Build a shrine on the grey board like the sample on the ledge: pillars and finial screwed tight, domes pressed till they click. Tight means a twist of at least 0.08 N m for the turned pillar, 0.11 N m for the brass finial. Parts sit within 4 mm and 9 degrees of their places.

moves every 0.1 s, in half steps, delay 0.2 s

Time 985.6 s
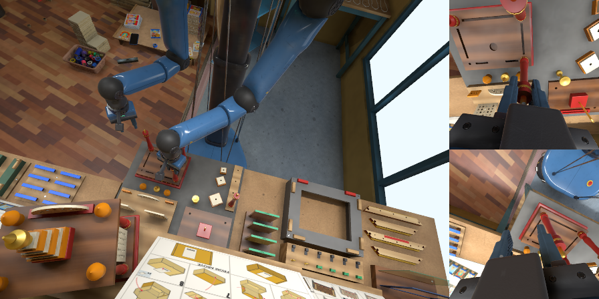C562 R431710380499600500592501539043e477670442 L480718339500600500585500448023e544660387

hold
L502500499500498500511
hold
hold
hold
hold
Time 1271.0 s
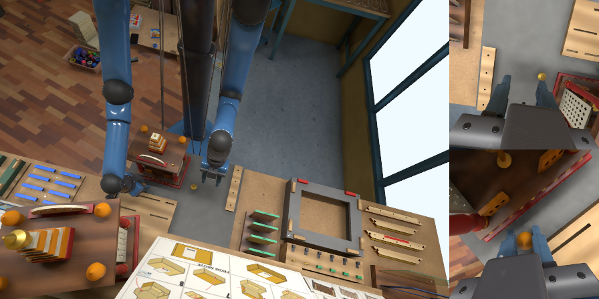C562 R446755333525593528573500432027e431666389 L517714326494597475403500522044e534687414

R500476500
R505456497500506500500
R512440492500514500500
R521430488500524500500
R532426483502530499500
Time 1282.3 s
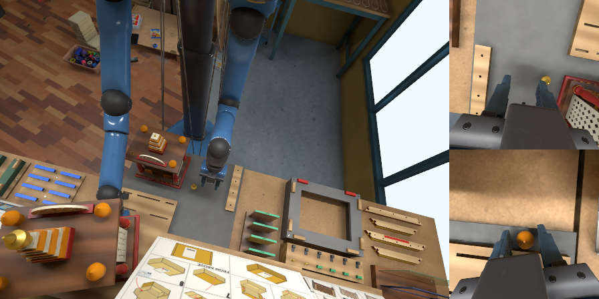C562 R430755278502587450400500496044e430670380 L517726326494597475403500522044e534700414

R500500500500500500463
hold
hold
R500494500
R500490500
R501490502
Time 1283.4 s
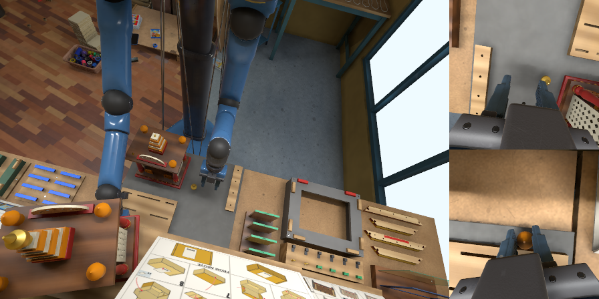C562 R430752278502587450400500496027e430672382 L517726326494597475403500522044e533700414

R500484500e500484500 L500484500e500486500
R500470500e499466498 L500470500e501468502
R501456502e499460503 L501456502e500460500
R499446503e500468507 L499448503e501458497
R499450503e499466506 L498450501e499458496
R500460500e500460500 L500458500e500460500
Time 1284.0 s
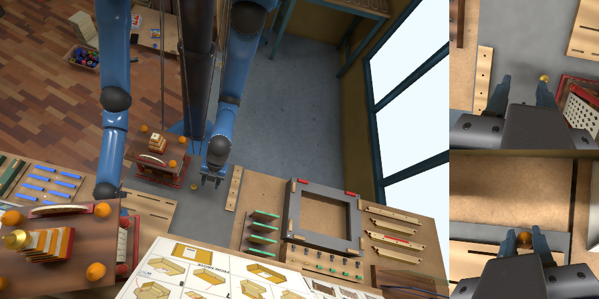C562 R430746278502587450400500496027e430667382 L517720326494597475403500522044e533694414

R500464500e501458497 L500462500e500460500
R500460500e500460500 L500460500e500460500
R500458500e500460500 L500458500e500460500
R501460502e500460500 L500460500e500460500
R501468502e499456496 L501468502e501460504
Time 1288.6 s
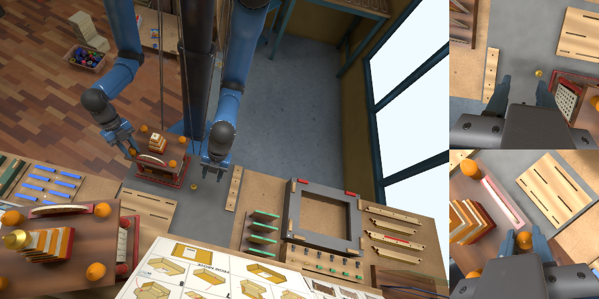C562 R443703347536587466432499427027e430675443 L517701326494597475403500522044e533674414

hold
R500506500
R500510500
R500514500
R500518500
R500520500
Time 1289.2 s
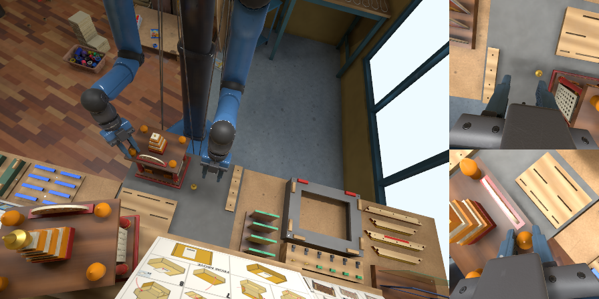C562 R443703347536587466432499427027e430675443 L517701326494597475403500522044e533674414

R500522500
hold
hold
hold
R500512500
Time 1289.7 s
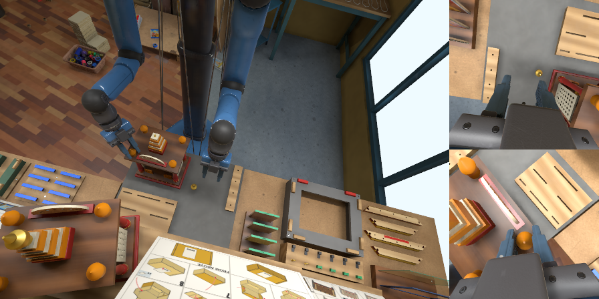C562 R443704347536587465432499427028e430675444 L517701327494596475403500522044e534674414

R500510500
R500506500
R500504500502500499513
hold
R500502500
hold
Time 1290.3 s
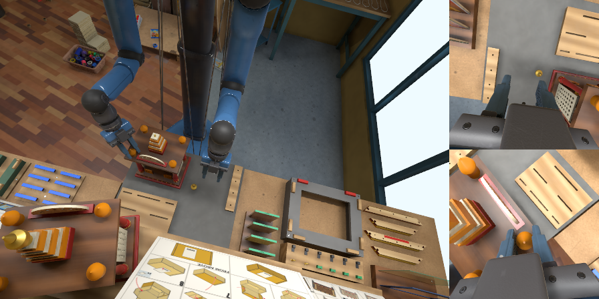C562 R443704347536587466432499427027e430675444 L517701326494597475403500522044e533674414

L500500500
R496490505 L497508502502500499500
R492478510 L492518506503500498500
R487466513 L484534508506500498500
R482458517 L476550511511500498500
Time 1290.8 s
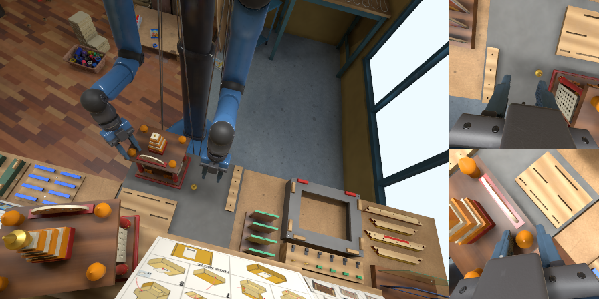C562 R442703348536587466432500427040e430675444 L516702326494597476402500522044e533674414

R478464517 L470568513515500497500
R475474517501502502500 L464580514517500496500
R461484524501508502500 L464586514517500496500
R442490532501514502500 L466586513515500497500
R426496540504520502500 L468582514513500498500
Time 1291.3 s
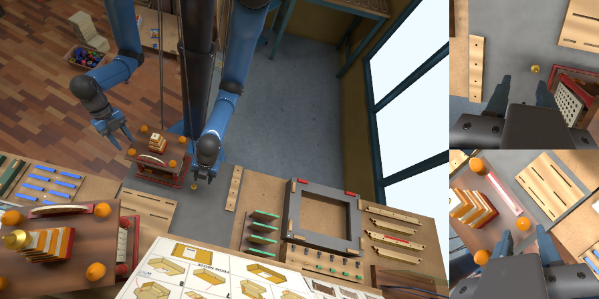C562 R436694352535587466431499428040e430675444 L508720330498599488402500522044e532674413

R413498546504522502500 L471576514512500499500
R408502549504524502500 L479564509509500499500
R407504548504526502500 L487552506506500498500
R407508548504526502500 L492536503
R407508548502526503500 L498522501
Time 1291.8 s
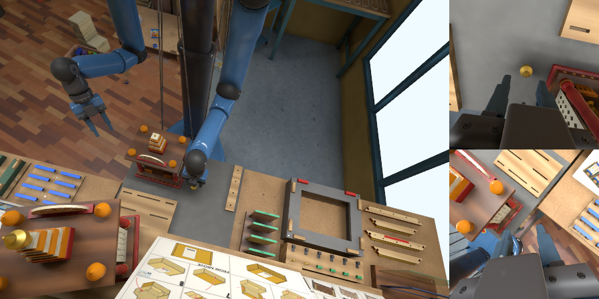C562 R414693365527588462418500443040e431675451 L501741333500600499402500522044e529673408

R410508546505526504500 L500510500
R418506543505524504500
R430506535504520502500
R444506528503516501500
R462504518501512502500
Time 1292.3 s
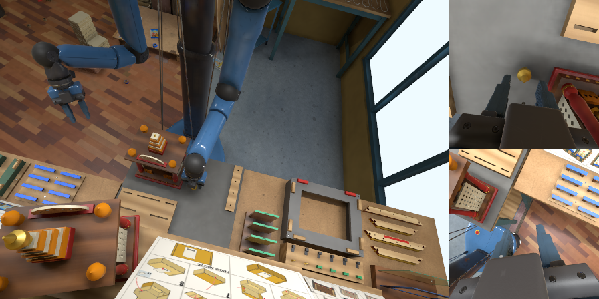C562 R390695377516590459407500463040e434675451 L500745333500600500402500522044e529673407

R478504510501506502500
R491502504
R498500501501502502500
hold
hold
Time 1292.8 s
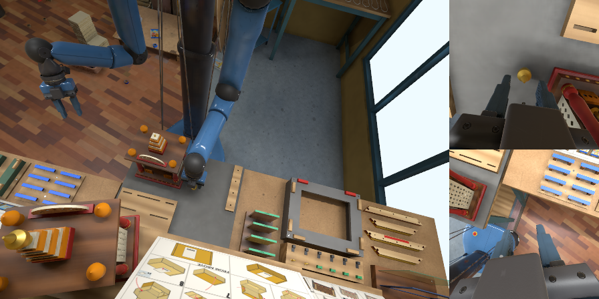C562 R383696381513590459405500470040e433675450 L500745333500600500402500522044e529673407

L500512500
L498526501
L498540501
L500548500
L500542500
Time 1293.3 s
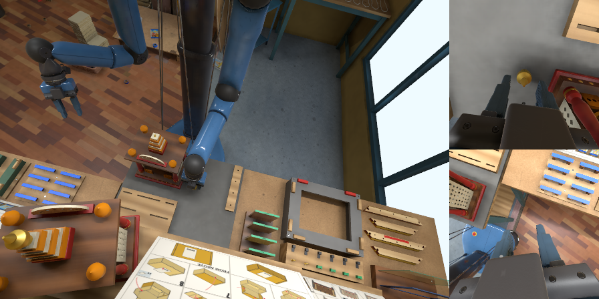C562 R383696381512591459404500471040e433675450 L500748333500600500402500522044e529673406

L500526500
L500512500
hold
hold
L500500500500500500460
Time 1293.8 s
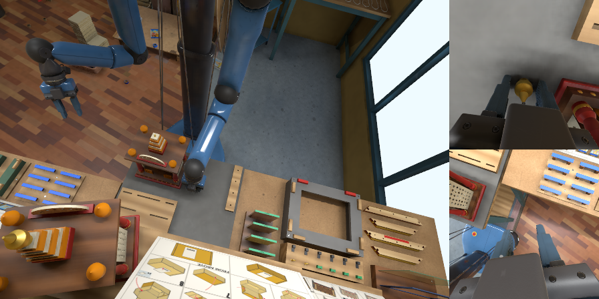C562 R383696381512591459404500471040e433675450 L500757333500600500402500522044e528672404

L500500500500500500460
L500500500500500500460
L501500502500500500464
hold
hold
L500498500
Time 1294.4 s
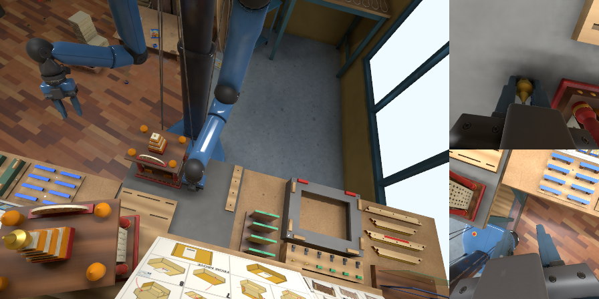C562 R383696381512591459404500471040e433675450 L500757333500600500402500522027e528672404

L500488500
L500472500
L501448494501498502500
L503426486502496503500
L499410477502490506500
L492404467502484506500
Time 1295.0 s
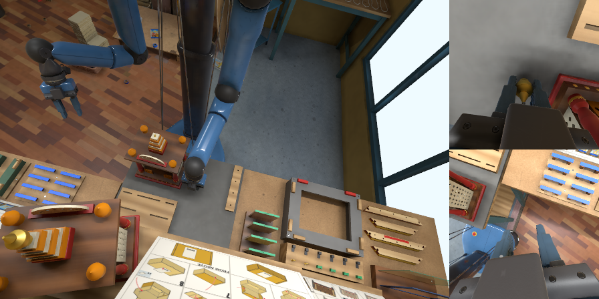C562 R383696381512591459404500471040e433675450 L500751333500600500402500521027e528673405

L477404462502480506500
L462408465503478508500
L443416473502476506500
L427424484501474504500
L416436496501474502500
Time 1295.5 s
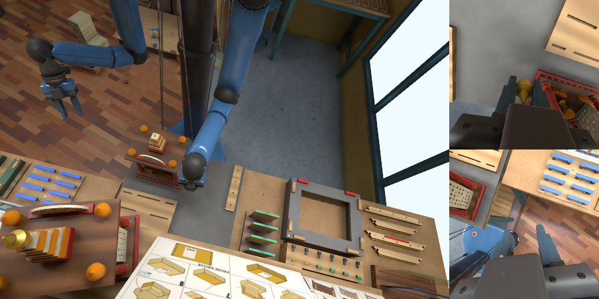C562 R383696381512591459404500471040e433675450 L497728325494600501401494508027e527671399

L410444505500476500500
L407450512500476500500
L406456517500478500500
L405460523500478500500
L405460527501478497500
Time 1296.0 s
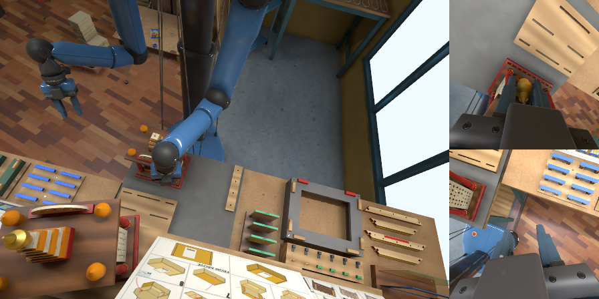C562 R383696381512591459404500471040e433675450 L473708324492600499402492482027e517667392

L407462531501478497500
L407464533502480499500
L406464536502480499500
L407462538501478497500
L410462541501478497500
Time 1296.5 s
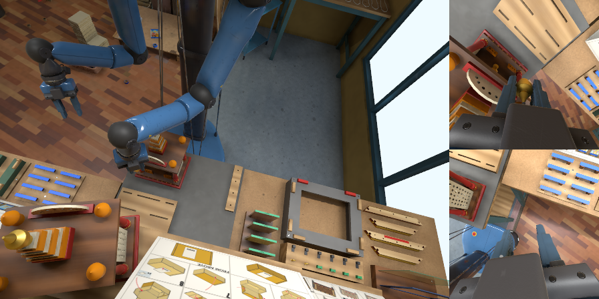C562 R383696381512591459404500471040e433675450 L447698332495600498408494462027e502661389

L411464543502478499500
L411464543502478499500
L412462544503478498500
L416460544503478498500
L421462543502478499500
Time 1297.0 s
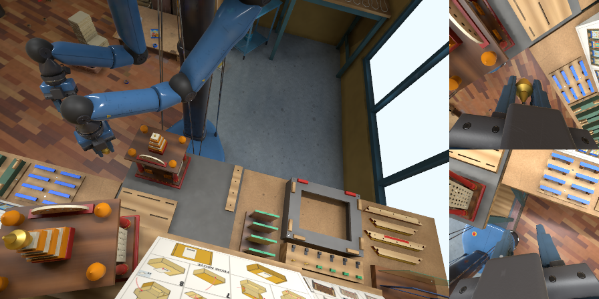C562 R383696381512591459404500471040e433675450 L421688343498600498418497443027e485651388

L433468537500482500500
L450474529500486500500
L467482519500490500500
R500498500 L481488511500494500500
L492494506
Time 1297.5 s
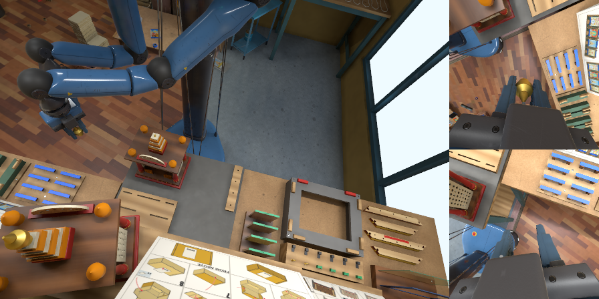C562 R383696381512591459404500471040e433675450 L401679354500600500430500429027e471638390

hold
hold
L500498500
hold
B498504500
B494511500
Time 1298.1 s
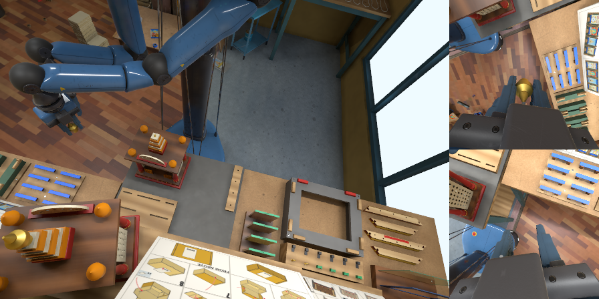C562 R383696381512591459404500471040e433675450 L399678355500600500431500427027e469636391

B490520500
B487527501
R512494504 B484534501
B480540500
B478544500
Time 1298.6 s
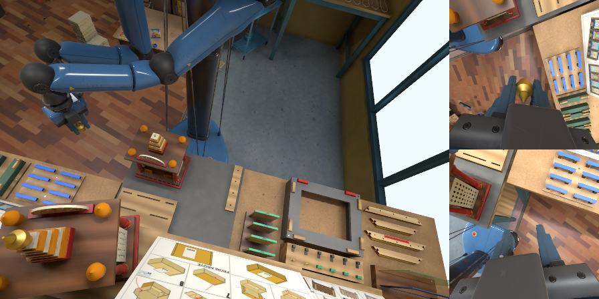C562 R390696382513591459404500471040e441675452 L406678357501600500431500427027e477636392

B477546501
B477547501
B477548500
B477547500
B478544501
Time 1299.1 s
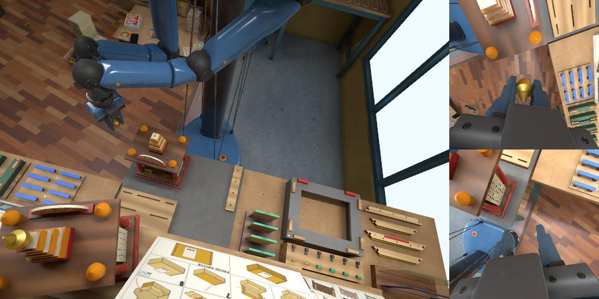C562 R418696389512591459404500470040e468675458 L434678363500600500432500427027e504636399

B480540501
B483535501
B486529500
B489522500
B493514500
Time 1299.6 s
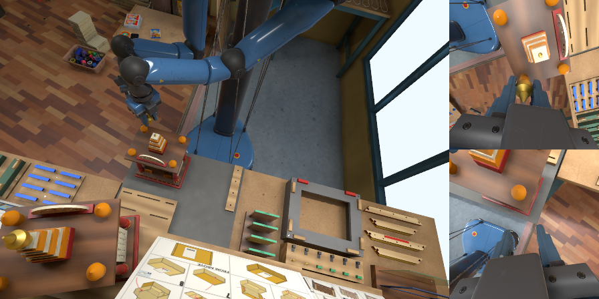C562 R444695395512591459405499470040e493675464 L460677369500600500432500427027e529636405

hold
hold
hold
hold
hold
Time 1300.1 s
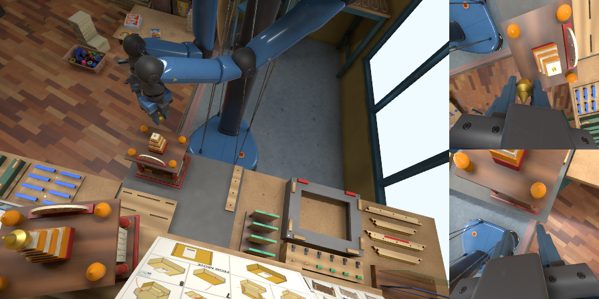C562 R451695396512591459405499470040e500675466 L467677371500600500432500427027e536636406

L506496501
hold
hold
hold
hold
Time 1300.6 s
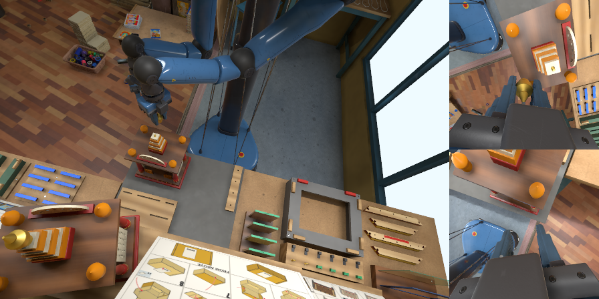C562 R451695396512591459405500470040e500675466 L467678371500600500432500427027e536636406

L497498488
L495496474
L491494458
L488494446
L488498450
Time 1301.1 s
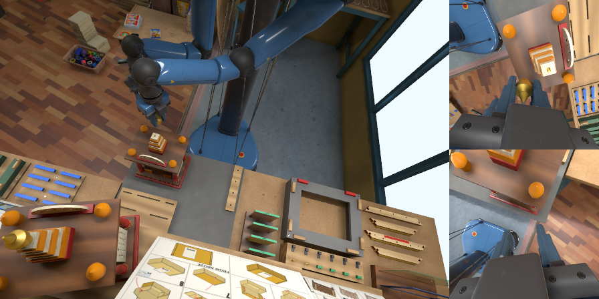C562 R450696396512591459405500470040e500675466 L466678368501600500432500427027e535634405

L489502466
L493508483
L498512494
hold
hold
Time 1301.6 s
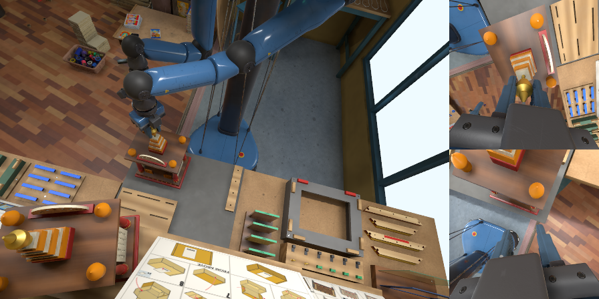C562 R450696396512591459405500470040e500675466 L463678357501600500432500427027e532623398

L501498502
hold
hold
L503500501
L506502501
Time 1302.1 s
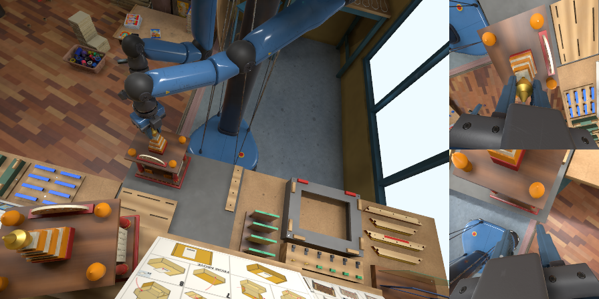C562 R450696396512591459405500470040e500675466 L463679357500600500432500427027e532623398

L504504502
L501506502
L501508502
L500506500
L500506500
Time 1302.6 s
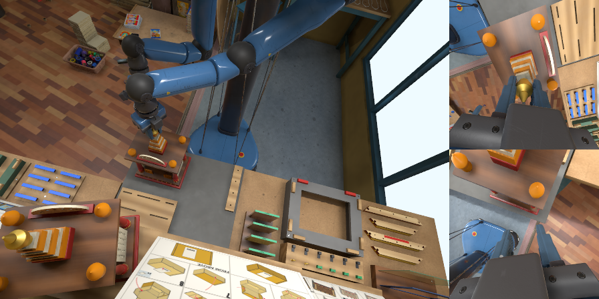C562 R450696396512591459405500470040e500675466 L464681357500600500432500427027e532624398

L500506500501500502500
hold
hold
hold
L500504500500544500500
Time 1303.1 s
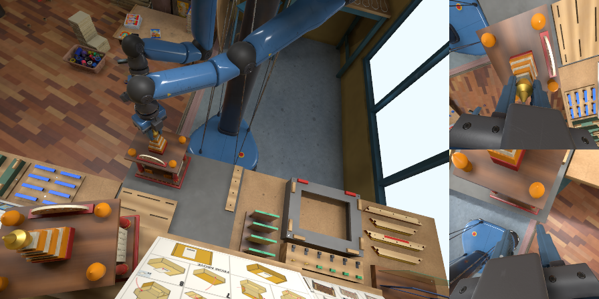C562 R450696396512591459405500470040e500675466 L464682357500600500432500427027e532624398

L501504502500588500500
L501504502500604500500
L500504500500606500500
L500504500500606500500
L500504500500606500500
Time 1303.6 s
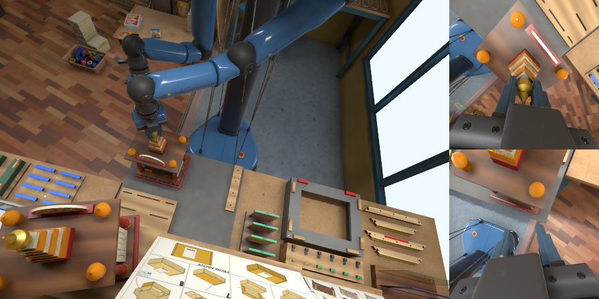C562 R450696396512591459405500470040e500675466 L464682357500600500404500471027e532624398

L500504500500604500500
L500504500500604500500
L500504500500606500500
L500504500500606500500
L500504500500606500500
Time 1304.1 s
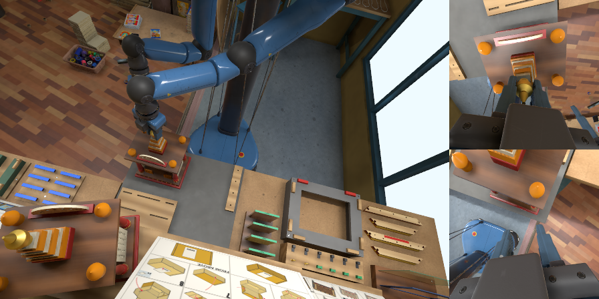C562 R450696396512591459405500470040e500675466 L464682357500600500423500564027e532624398

L500504500500606500500
L500504500498604501500
L501504502498604501500
L500504500500606500500
L500504500500606500500
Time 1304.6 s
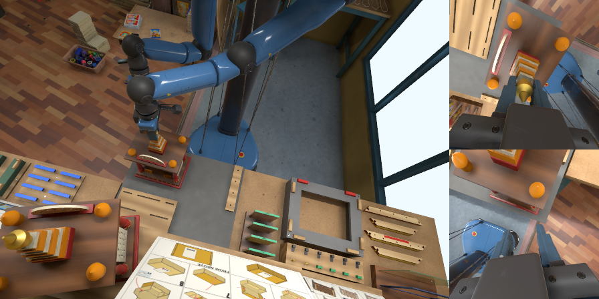C562 R450696396512591459405500470040e500675466 L464682357500600500512500599027e533624398

L501504502500604500500
L501504502500606500500
L500504500500606500500
L501504502498604501500
L501504502498604501500
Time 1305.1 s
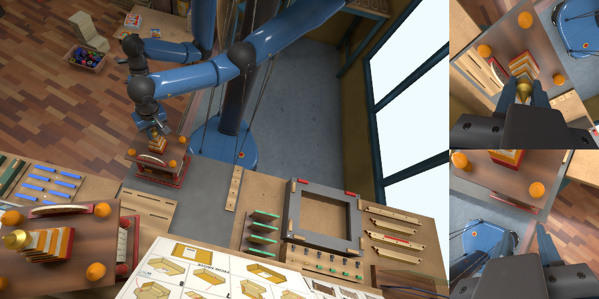C562 R450696396512591459405500470040e500675466 L464682357500600500590500544027e533624398

L500504500500604500500
L501504502500592500500
L501504502500574500500
L500504500500552500500
L501504502500534500500
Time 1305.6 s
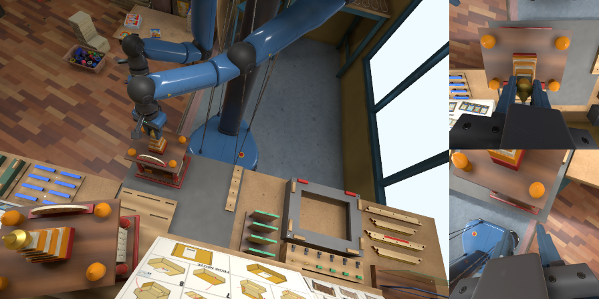C562 R450696396512591459405500470040e500675466 L464682357499600500588501453027e533625398

L501504502500518500500
hold
hold
L500498500
hold
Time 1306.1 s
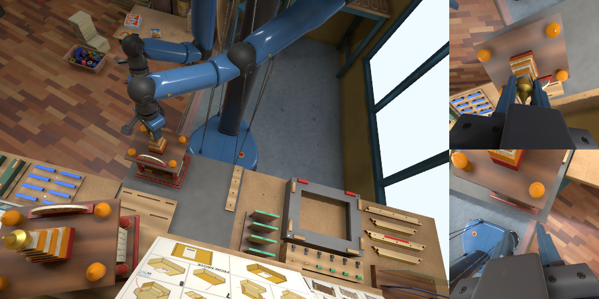C562 R450696396512591459405500470040e500675466 L464682357499600500572501430027e533625398

hold
hold
L500500500500500500511
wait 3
L500500500500498500500
L501502502500464500500
L503504501500422500500
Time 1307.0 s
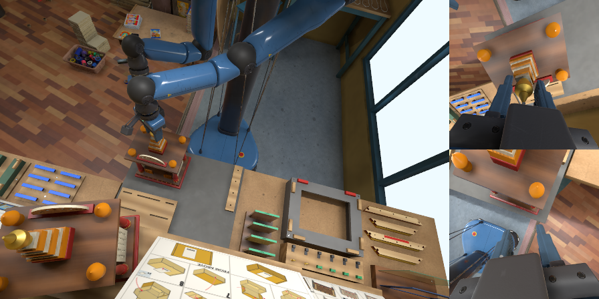C562 R450696396512591459405500470040e500675466 L464682357499600500572501430038e533625398

L503502501500400500500
L501500502500394500500
L500500500500394500500
L500500500500394500500
L500498500500392500500
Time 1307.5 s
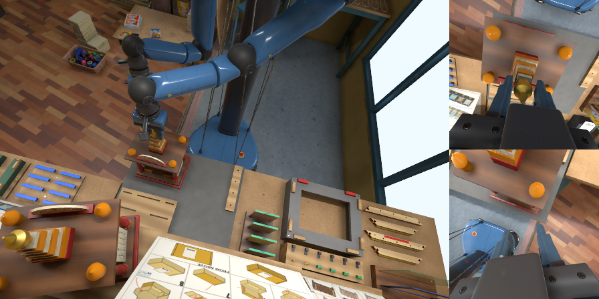C562 R450696396512591459405500470040e500675466 L464683357499600500600501492038e533625399

L501500502502392499500
L500500500500394500500
L500498500500394500500
L501500502501394502500
L500500500501394502500
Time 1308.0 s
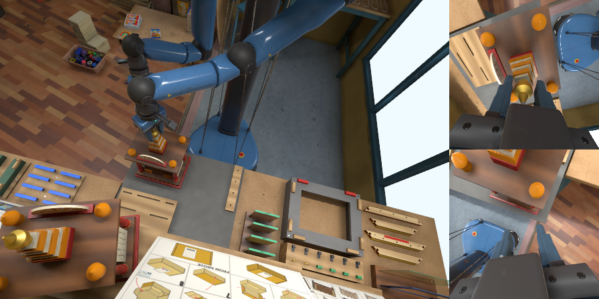C562 R450696396512591459405500470040e500675466 L464683357500600500559500581038e533625398

L500500500500394500500
L500498500500394500500
L501500502500392500500
L500500500500394500500
L500498500501394502500
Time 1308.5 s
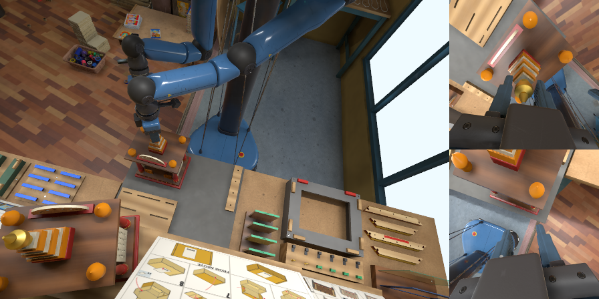C562 R450696396512591459405500470040e500675466 L464683357500600500462500593038e533625399

L500498500501394502500
L503500501502394499500
L500500500500394500500
L500500500500392500500
L501500502500392500500
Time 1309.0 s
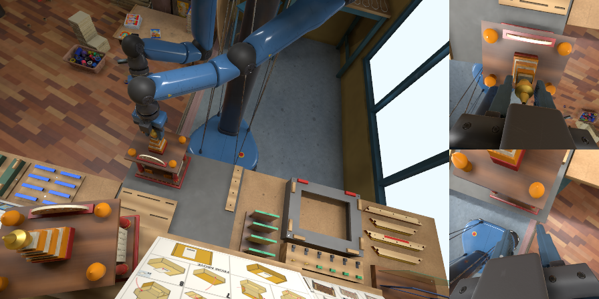C562 R450696396512591459405500470040e500675466 L464683357500600500401500517038e533625398

L500498500500394500500
L500500500501394502500
L500498500501394502500
L501500502500394500500
L500500500500406500500
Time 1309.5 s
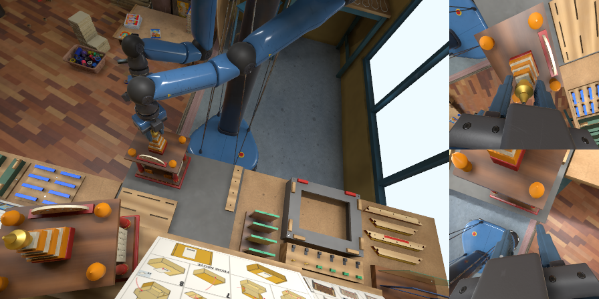C562 R450696396512591459405500470040e500675466 L464683357500600500427500431038e533625398

L500500500500424500500
L500498500500444500500
L500498500500464500500
L500500500500480500500
hold
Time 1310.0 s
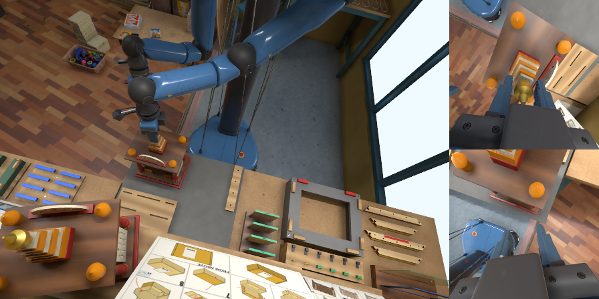C562 R450696396512591459405500470040e500675466 L464683357500600500508500400038e533625398

hold
L501498502500502500462
hold
L500500500
hold
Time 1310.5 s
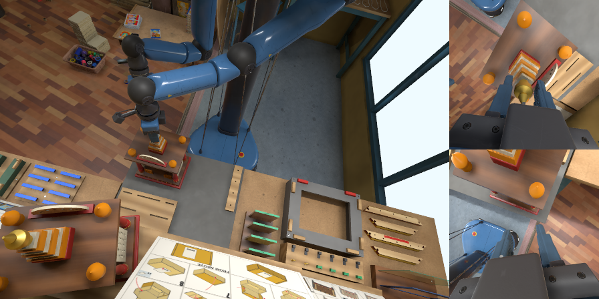C562 R450696396512591459405500470040e500675466 L464683357500600500517500401038e533625398

hold
hold
L500500500500502500500
L500500500500536500500
L500500500500580500500
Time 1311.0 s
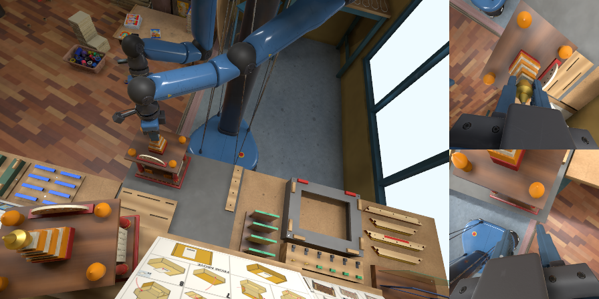C562 R450696396512591459405500470040e500675466 L464683357500600500517500401027e533625398

L500500500500600500500
L500500500500604500500
L501500502500606500500
L501500502498608501500
L501500502498608501500
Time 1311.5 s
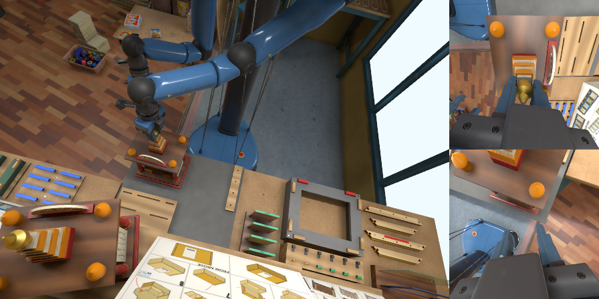C562 R450696396512591459405500470040e500675466 L464683357500600500450500414027e533624398

L501500502500606500500
L501500502500606500500
L501500502500606500500
L501500502500606500500
L501500502498608501500
